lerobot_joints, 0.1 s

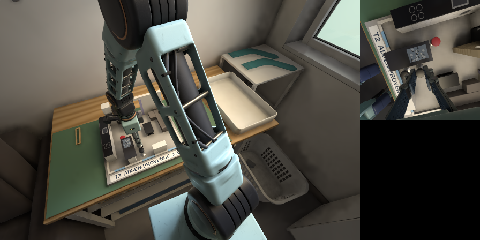R joints -16 32 6 119 -7 30 -65, 424 155 96, 1 0 -100, 100 5 1, 23. Torso joints 379. Base. Camera -9 108 729, 58 -22 -78, -36 -93 0
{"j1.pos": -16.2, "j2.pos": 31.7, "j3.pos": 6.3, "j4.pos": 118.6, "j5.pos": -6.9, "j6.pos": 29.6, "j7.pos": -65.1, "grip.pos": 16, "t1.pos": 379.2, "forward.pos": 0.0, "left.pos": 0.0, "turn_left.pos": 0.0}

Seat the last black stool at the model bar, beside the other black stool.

{"j1.pos": -16.4, "j2.pos": 32.5, "j3.pos": 6.2, "j4.pos": 118.6, "j5.pos": -7.1, "j6.pos": 28.7, "j7.pos": -64.8, "grip.pos": 0, "t1.pos": 379.2, "forward.pos": 0.0, "left.pos": 0.1, "turn_left.pos": 0.0}
